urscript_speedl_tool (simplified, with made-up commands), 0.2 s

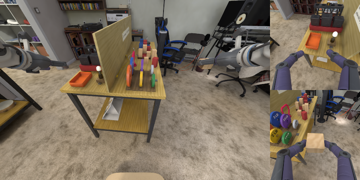R 317 188 391, -3 54 84, 100 0 4, 37, tips 0 -27 146, 0 27 146. L -352 202 381, -14 59 79, 98 0 18, 60, tips 0 39 146, 0 -37 147. Base. Head 0 41. Camera 422, 0 66 75, 100 0 0

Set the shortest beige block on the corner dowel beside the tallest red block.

right: speedl(in_tool([0.001, -0.003, 0.001, 0.00, 0.00, 0.00]), a=5)
right: rq_move(210)
right: set_thumb([0.000, 0.000, 0.000])
right: set_index([0.000, 0.000, 0.000])
left: speedl(in_tool([0.000, -0.002, 0.003, 0.00, 0.00, 0.00]), a=5)
left: rq_move(134)
left: set_thumb([0.000, 0.000, 0.000])
left: set_index([0.000, 0.000, 0.000])
set_base([0.010, -0.041, 0.05])
set_head([0.00, 0.00])
